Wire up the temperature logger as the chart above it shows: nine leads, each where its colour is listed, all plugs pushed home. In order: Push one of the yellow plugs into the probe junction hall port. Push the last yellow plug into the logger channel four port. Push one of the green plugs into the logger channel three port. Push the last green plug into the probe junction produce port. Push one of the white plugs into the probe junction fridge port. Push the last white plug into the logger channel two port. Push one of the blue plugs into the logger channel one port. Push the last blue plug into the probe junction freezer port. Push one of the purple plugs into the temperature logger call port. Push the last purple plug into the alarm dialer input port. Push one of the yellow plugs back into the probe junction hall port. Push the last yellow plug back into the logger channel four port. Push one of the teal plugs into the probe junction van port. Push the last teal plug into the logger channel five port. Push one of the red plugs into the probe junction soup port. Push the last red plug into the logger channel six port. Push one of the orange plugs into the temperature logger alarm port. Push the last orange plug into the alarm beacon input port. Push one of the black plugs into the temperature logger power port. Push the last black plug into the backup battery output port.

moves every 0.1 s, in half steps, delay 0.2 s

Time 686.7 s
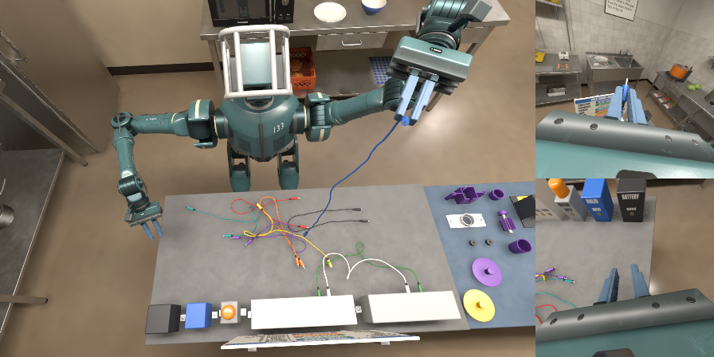C564 R392747313523576440406500465022e355714417 L553588316457523412410500544011e590646388

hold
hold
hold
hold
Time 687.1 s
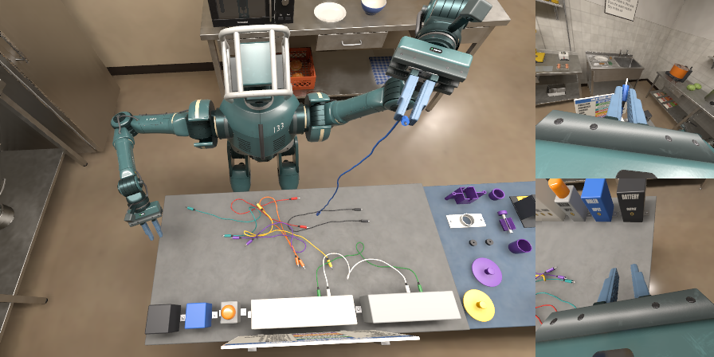C564 R392747313523576440406500465022e355714417 L553588316457523412410500544011e590646388

L500532498
L500570498502498500500
L504610494502498500500e581572517
L504632492504498498500
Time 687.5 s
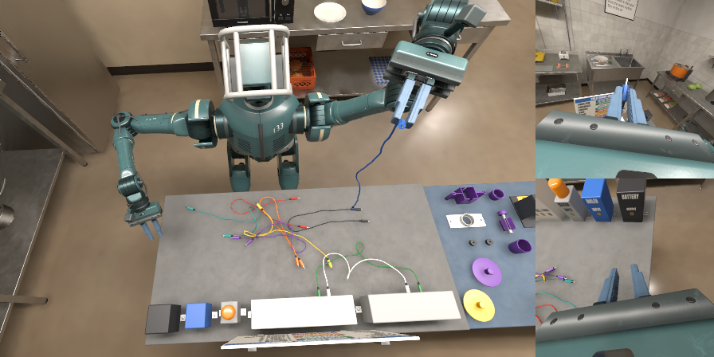C564 R392747313523576440406500465022e355714417 L553594316458523412410500543011e596651388

L503646488506496496500
L501650484508494496500
L501650480510494497500
L503648478512492495500e537560524
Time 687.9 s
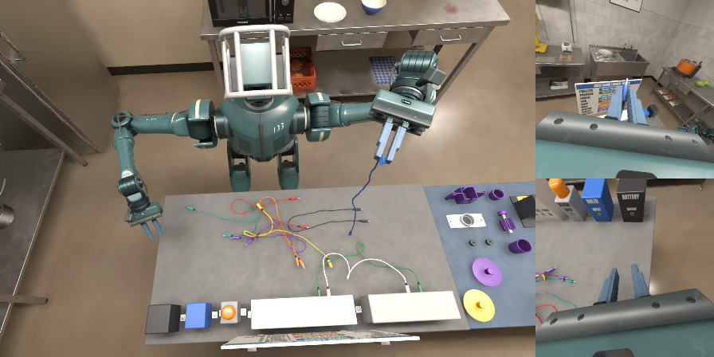C564 R392747313523576440406500465022e355714417 L554624313462526411408500540011e612668393

L503650474514490493500e527550522
L504648472516490495500e521546517
L506646470516488495500
L508646468518486495500
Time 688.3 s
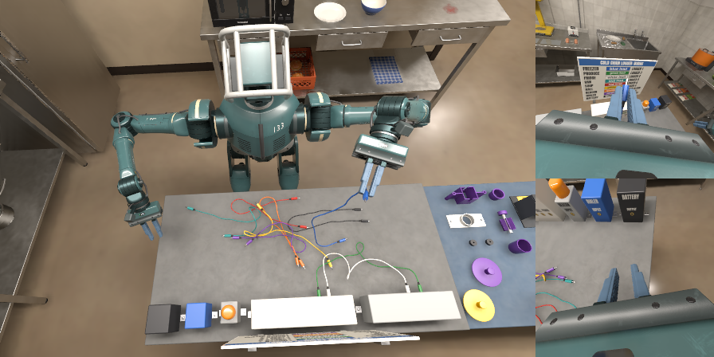C564 R392747313523576440406500465022e355714417 L555655308469535412406500533011e618680397

L506646468518486495500
L508648468520486495500
L508648468520486495500e501516488
L508644468520484495500
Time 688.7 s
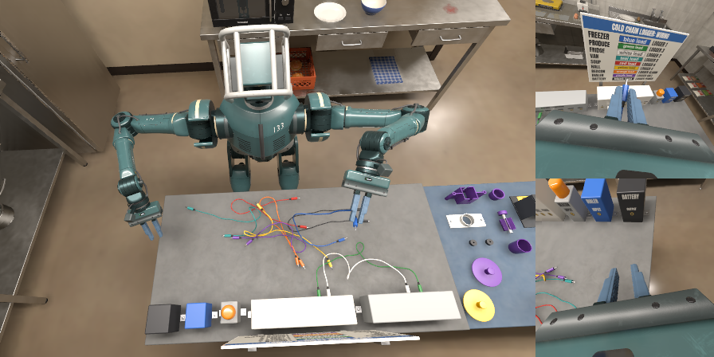C564 R392747313523576440406500465022e355714417 L556687302479548415403499524011e620688396

L506646468520484495500
L506648468520484497500
L508646468520484499500
L508644470520486499500e483518451
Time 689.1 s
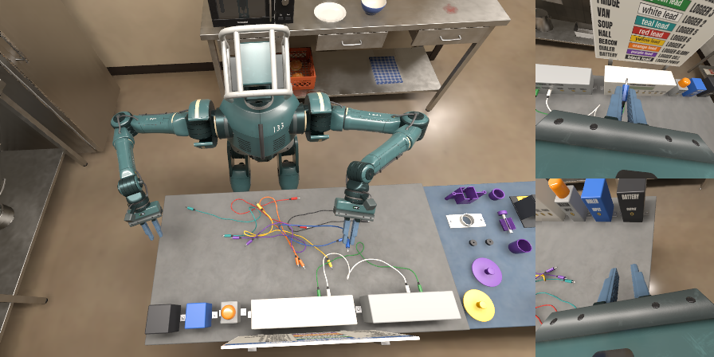C564 R392747313523576440406500465022e355714417 L558717295490560421401500512011e619691390

L508644468518486499500e479518447
L508644466516486499500e475526442
L506644464516488499500e470534438
Re500496500 L506640460514490501500e465540440
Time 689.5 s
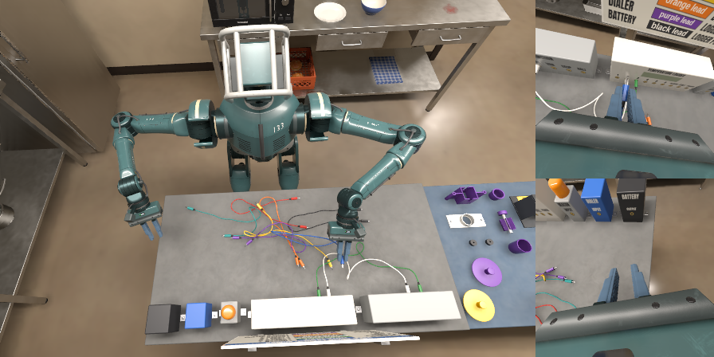C564 R392747313523576440406500465022e355714417 L560748289499570429400500502011e615696379

L505620456510492501500
L505594454506494500500
L503564456
L502534462
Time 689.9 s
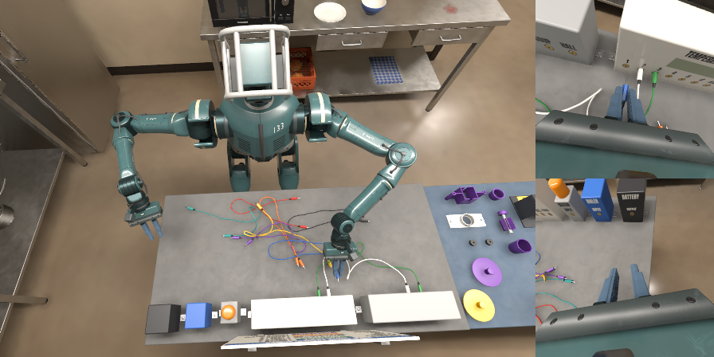C564 R393747313523576440406500465022e355713417 L561774280503576435400500496011e607704367

L501512478500500500500
L500502492
hold
hold
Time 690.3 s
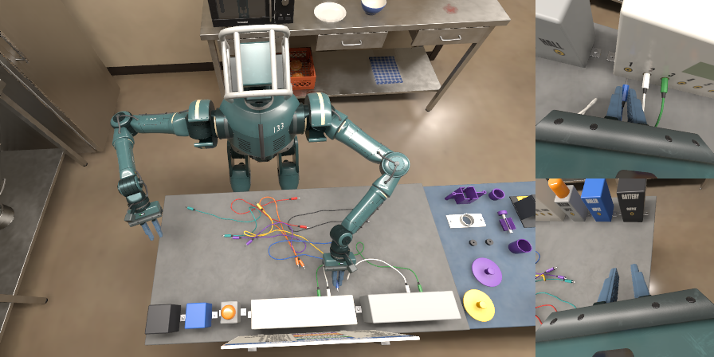C564 R392747313523576440406500465022e355713417 L561779275503576435400500496011e604707363

L502500492
L503500484502498500500
L501500482
L501498484
L501498486
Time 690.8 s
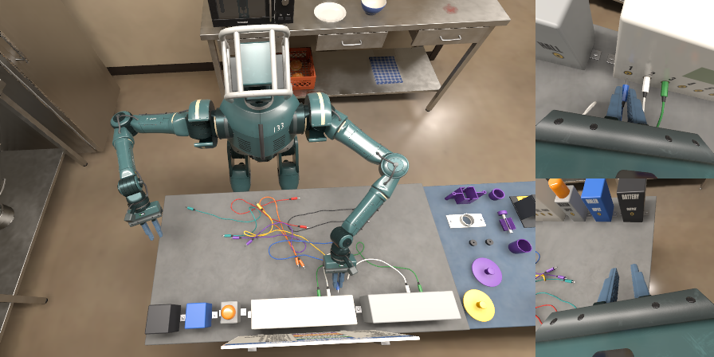C564 R392747313523576440406500465022e355713417 L561779273504577436400500495011e603707362

L501500484
L501500482e489496487
Re500500500 L501498480e490494491
L501496476e490496491
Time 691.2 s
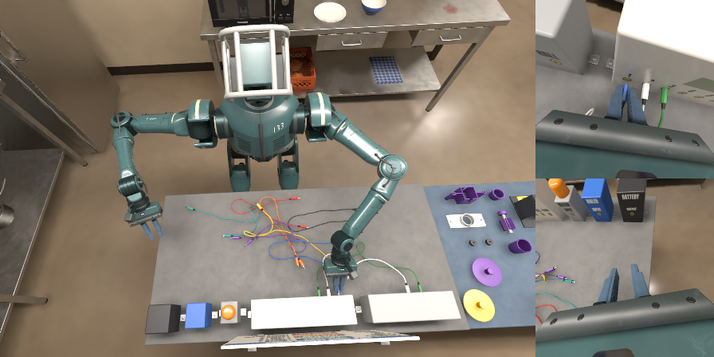C564 R392747313523576440406500465022e355714417 L561779270504577436400500495011e601706360

L502492474e489496489
L502492474
L501494482
L500496494
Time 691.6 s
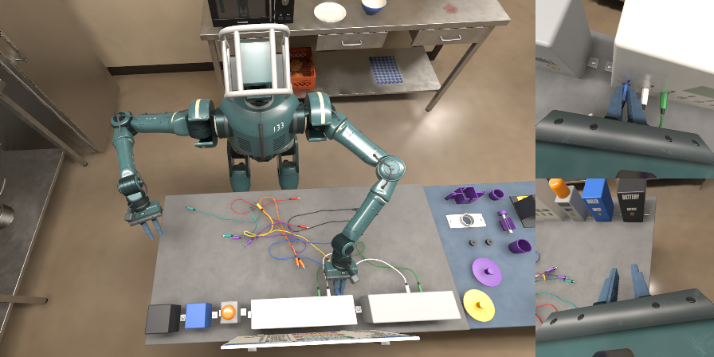C564 R393747313523576440406500465022e355713417 L562779268504578438400500495011e599706358

L500498502
hold
L498498502
hold
